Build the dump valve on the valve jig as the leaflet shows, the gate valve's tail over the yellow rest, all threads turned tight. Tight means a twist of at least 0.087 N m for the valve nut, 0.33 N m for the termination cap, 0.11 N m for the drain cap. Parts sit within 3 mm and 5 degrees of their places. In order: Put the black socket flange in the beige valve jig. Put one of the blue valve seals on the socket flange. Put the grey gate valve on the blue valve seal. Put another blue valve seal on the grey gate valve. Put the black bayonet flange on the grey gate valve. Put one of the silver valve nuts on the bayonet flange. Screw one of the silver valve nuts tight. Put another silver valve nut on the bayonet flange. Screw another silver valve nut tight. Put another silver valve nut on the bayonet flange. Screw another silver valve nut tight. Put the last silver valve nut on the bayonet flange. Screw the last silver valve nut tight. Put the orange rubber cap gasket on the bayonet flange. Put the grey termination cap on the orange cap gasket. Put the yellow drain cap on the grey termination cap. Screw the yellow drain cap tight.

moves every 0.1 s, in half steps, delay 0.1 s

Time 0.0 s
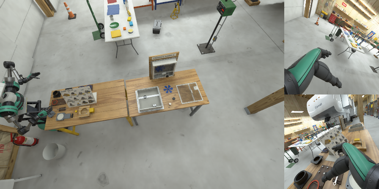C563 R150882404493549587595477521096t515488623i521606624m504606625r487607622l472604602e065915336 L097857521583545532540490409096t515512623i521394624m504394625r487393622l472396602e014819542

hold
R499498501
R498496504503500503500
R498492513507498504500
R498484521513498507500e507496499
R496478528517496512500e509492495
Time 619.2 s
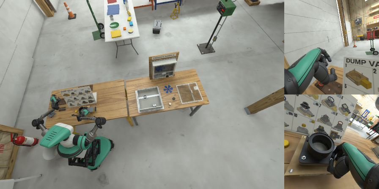C563 R268922395485598512524492597001t518536605i518559607m506543574r491540566l479539560e352858348 L184869439489572569571554455013t517473606i517433608m507456574r490460566l479461560e139880353

Rt501512494i503486493m500500497r500500497
Rt501514493i503486492m500500497l501500497
Rt501514494i502489494m500500497r500500497l501501497
Rm500500497r500500497
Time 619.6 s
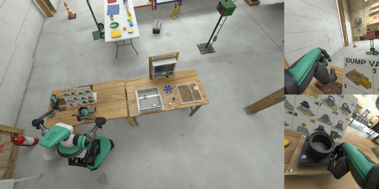C563 R269922395485598512524492597000t518537603i520554605m506543571r491540563l479539557e351858348 L185869439489572569571554455013t517473606i517433608m507456574r490460566l479461560e139880354

Rt502514494m500500497l501501498
Rt502515494i502488493m500500497r500500497l500500498
Ri502487493m500500497l500500498
Rt503515493m500500497r499500497l500500498
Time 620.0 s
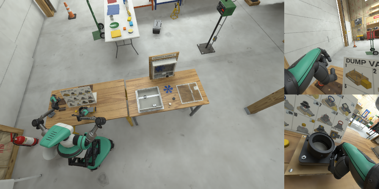C563 R269922395485598512524492597000t517538604i520554606m507543568r491540560l479540554e351858348 L185869439489572569571554455013t517473606i517433608m507456574r490460566l479461560e139880353

R503514506501504501500i502487492m500500497r499501498l500501498
R504514504501516501500t504516492m500500497l500501498
R503514503500528500500i502487491m500501498r500501499
R503514503500536500500m500501498r500501499
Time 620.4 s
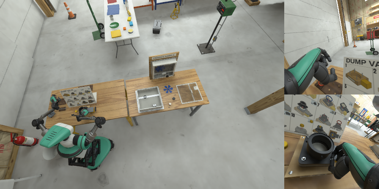C563 R268922395486598514531491595000t516537605i519553607m507544564r490541557l478541552e350857349 L185869439489572569571554455013t517473606i517433608m507456574r490460566l479461560e139880353

R503516503500536500500m500501499r500501499e461496526
R503516503500536500500r500501499e461492523
R503516503499536501500r500501499
R503514503499536501500r499501499
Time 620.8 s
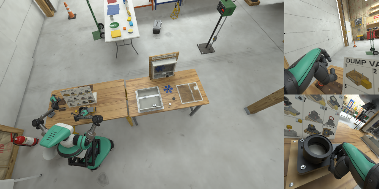C563 R268922395490598517553491584000t516538604i519554607m507545563r490542556l477541551e343855354 L184869439489572569571554455013t517473606i517433608m507456574r490460566l479461560e139880354

R503514503500536500500i503486491r499501499
R503516503500536500500
R503516503500534500500
R503516503499534499500
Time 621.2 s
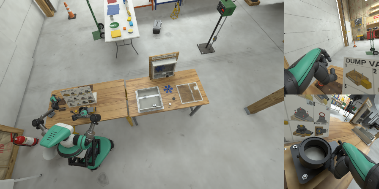C563 R269922395493598519572491569000t516538604i519554607m507545563r490543556l477541551e336855358 L184869439489572569571554455013t517473606i517433608m507456574r490460566l479461560e139880354

R501516501499532499500
R503516503500522500500
hold
R504516502
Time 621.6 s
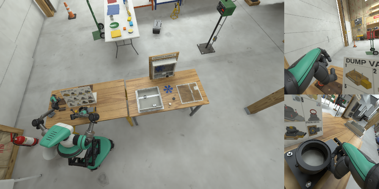C563 R269922395497598520583492555000t516538604i519554607m507545563r490543556l477541551e330856360 L185869439489572569571554455013t517473606i517433608m507456574r490460566l479461560e139880354

hold
hold
R503516503
R500500503500500500500
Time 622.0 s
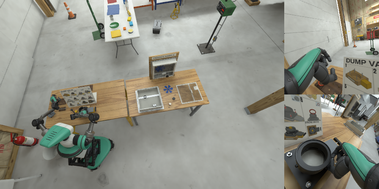C563 R269922395497598520583492555000t517538604i519554607m507545563r490543556l477541551e330857360 L185869439489572569571554455013t517473606i517433608m507456574r490460566l479461560e139880354

hold
Rt503516491
Rt503517491i503485490
R500500500500500500500
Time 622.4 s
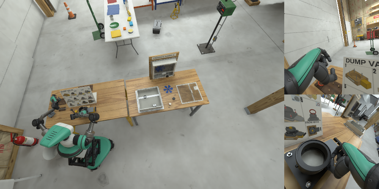C563 R269922395497598520583492555000t516538605i519554608m507545563r490543556l477541551e330856360 L185869439489572569571554455013t517473606i517433608m507456574r490460566l479461560e139880354

hold
Ri503484489
Rt504517490
R500500500
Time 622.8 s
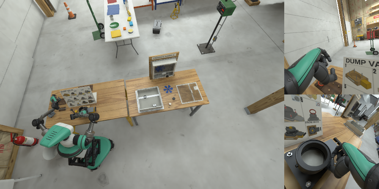C563 R269921395497598519583492555000t516539606i519554608m507545563r490543556l477541551e330856360 L185869439489572569571554455013t517473606i517433608m507456574r490460566l479461560e139880354

hold
hold
hold
Rt504515491i503485490
R501508501t502507496i501493496
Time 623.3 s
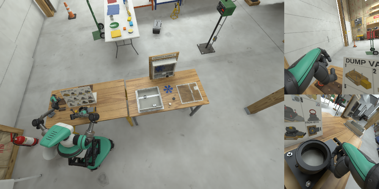C563 R269921395497598519583492555000t516539606i519554608m507545563r489543555l478541551e330856360 L185869439489572569571554455013t517473606i517433608m507456574r490460566l479461560e139880354

R504516504t500499500i501500500e494498500
R504520504t500499500i500501500e496494498
R503518503499500499500t501498501i500503501m500500501
Rt501496501i499506500m500499503r500499503l501499502
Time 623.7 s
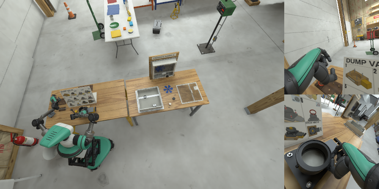C563 R268922395497598520583492555000t516537604i519555608m507545563r490543556l477541551e330855360 L184869439489572569571554455013t517473606i517433608m507456574r490460566l479461560e139880353

R506516500t501493503i498508500m500499507r500498506l501498505
Rt501495502m500499507r500498508l502498506
Ri499504501m500500506l501499505
Rm500500505r500500504l501500503
